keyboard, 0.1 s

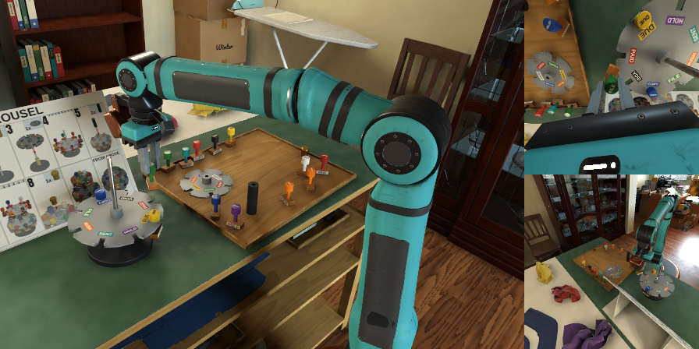R -227 536 869, 1 100 0, -54 0 -84, 22. Camera 1523, 4 53 85, 100 -7 0

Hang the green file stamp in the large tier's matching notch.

> a23 r7 s12 e3 x22
